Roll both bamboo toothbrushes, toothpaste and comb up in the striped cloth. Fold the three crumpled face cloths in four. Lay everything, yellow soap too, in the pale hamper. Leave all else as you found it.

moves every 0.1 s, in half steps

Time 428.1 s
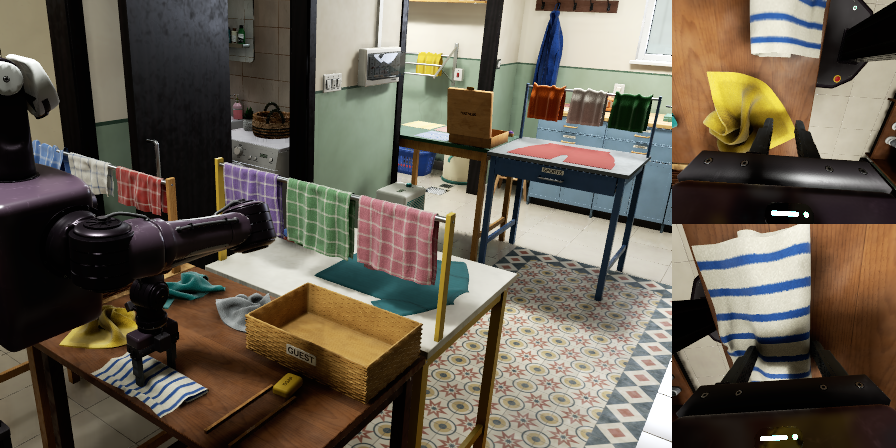C520 R395710553500600500561500579078e455605527 L345689582501600500438500421031e282592609

R499500497
R499500497500500500497
hold
R501498498500500500497
hold
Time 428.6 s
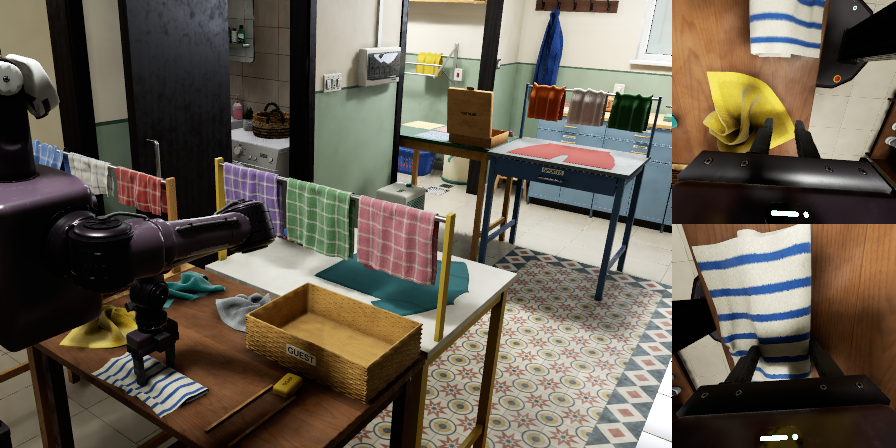C520 R395710553500600500561500579072e454605527 L345689583501600500438500421031e282592609

R499498497500500500497
hold
R499500497500500500497
hold
R501500498500500500497
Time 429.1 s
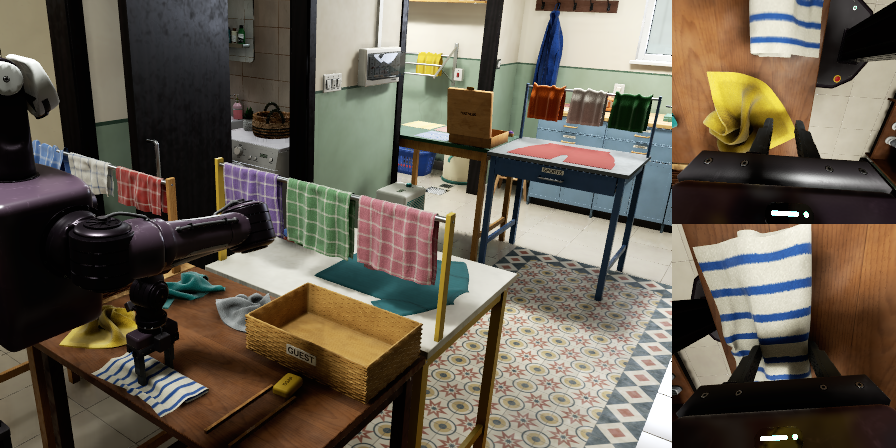C520 R395710553500600500561500579063e454605527 L345689583501600500438500421031e282592609

hold
R499498497502500501497
hold
R501498498500500500497
hold
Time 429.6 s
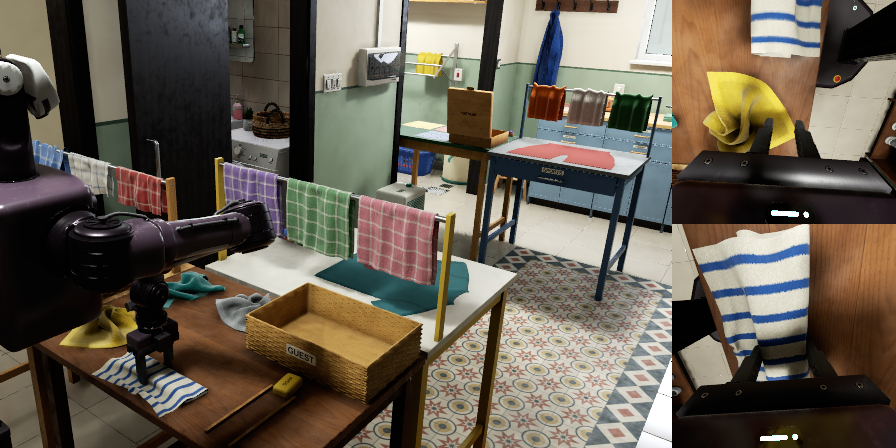C520 R395710553500600500561500579061e454605527 L345689582501600500438500421031e282592609

hold
hold
R500500496
hold
hold
R501494498
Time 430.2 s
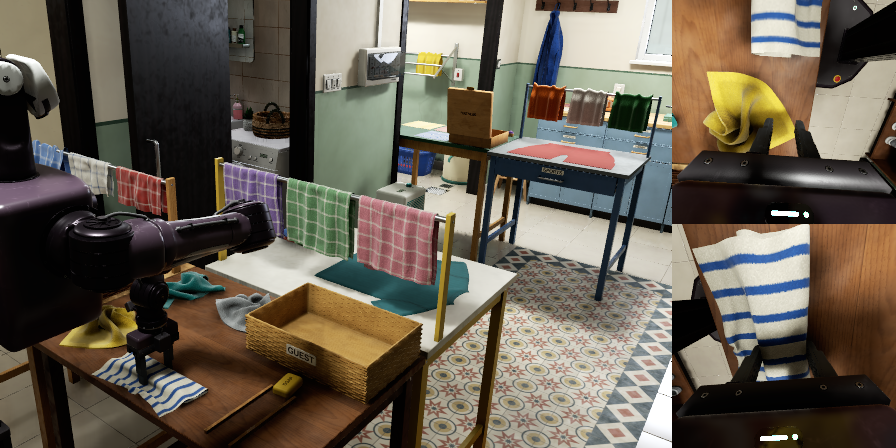C520 R395710553500600500561500579061e454605527 L345689583501600500438500421031e282592609

R501490498
R499488497
R499488497500500500497
R503486499
R504484500
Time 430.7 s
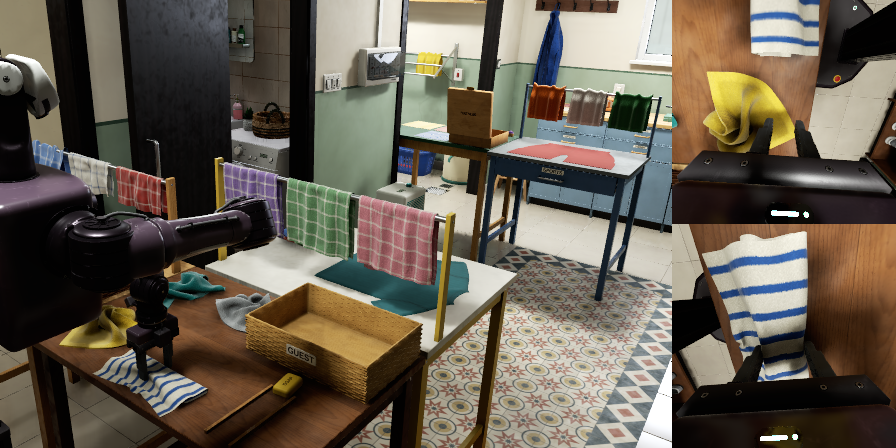C520 R396707553500600500561500579058e455603527 L345689583501600500438500421031e282592609

R503482499
R503482499501500498497
R503482499
R501484498500500500497
R501492498
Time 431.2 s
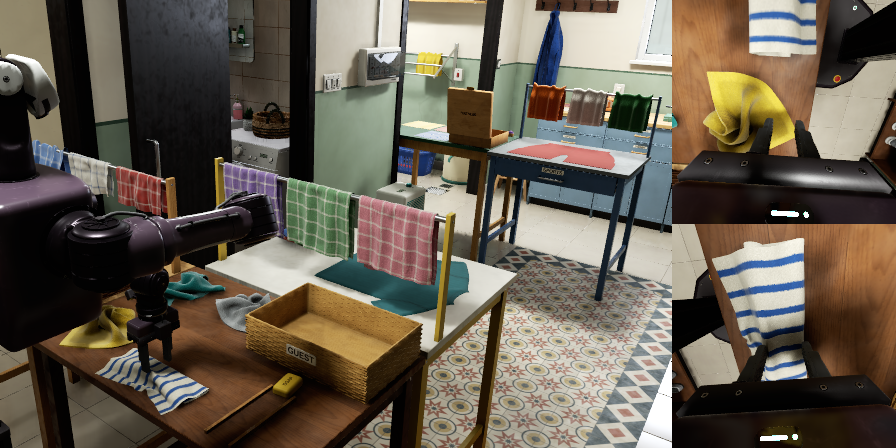C520 R396703554500600500561500579050e456601526 L345689583501600500438500421031e282592609

R501498498500500500497
hold
R499498497500500500497
hold
R499498497500500500497
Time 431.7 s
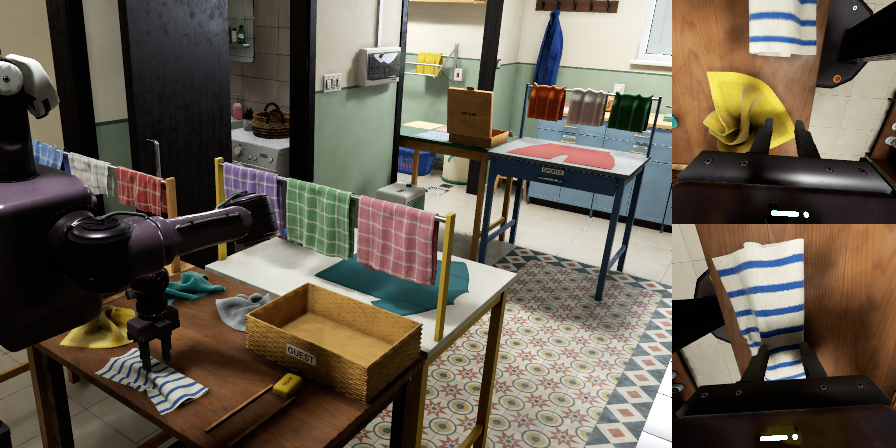C520 R396703554500600500561500579041e456601526 L345689583501600500438500421031e282592609

hold
R501500498502500501497
hold
R500500496500500500497
hold
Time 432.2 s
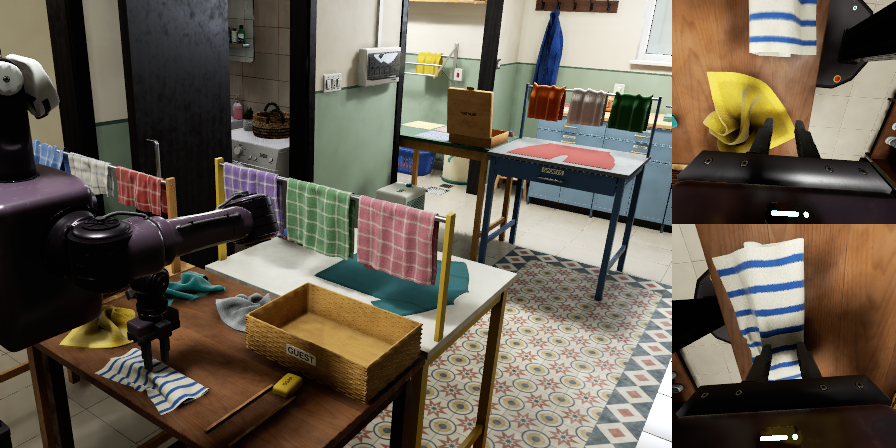C520 R396703553500600500561500579035e456601526 L345689582501600500438500421031e282592609

R499498497500500500497
hold
R501498498500500500497
hold
R501500498500500500497
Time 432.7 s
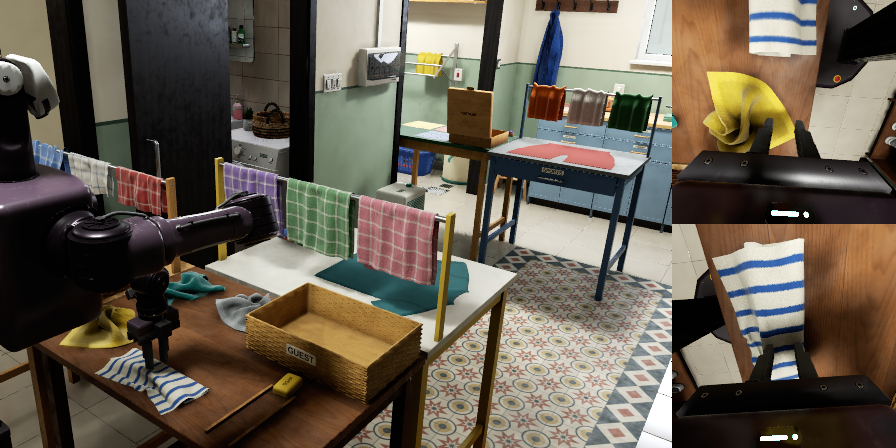C520 R396703554500600500561500579026e456601526 L345689583501600500438500421031e282592609

hold
R499500497500500500497
hold
R499498497500500500497
hold
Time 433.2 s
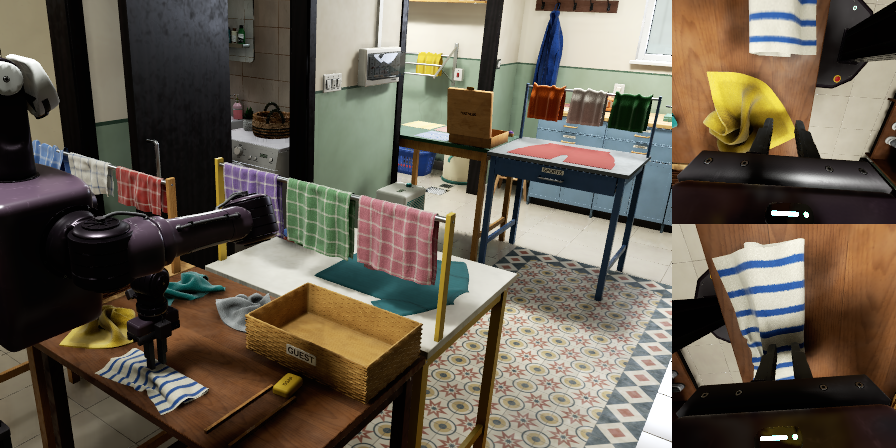C520 R396703553500600500561500579020e456601526 L345689583501600500438500421031e282592609

R501498498503500499497
hold
R501500498500500500497
hold
R499500497500500500497
